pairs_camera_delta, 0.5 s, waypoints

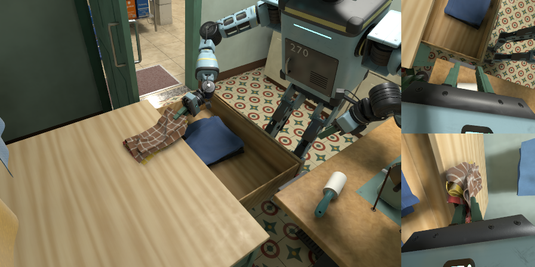R -108 -68 1191, -68 68 -28, -21 -54 -82, 13. L 414 -4 864, -35 40 84, 75 -41 51, 37. Base. Camera 974, 4 -74 -68

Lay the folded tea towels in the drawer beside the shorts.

R: position x=+4 y=-145 z=-138 rotation rx=+20.2 ry=+16.1 rz=-13.8 grip=-13 | L: position x=+0 y=+0 z=+0
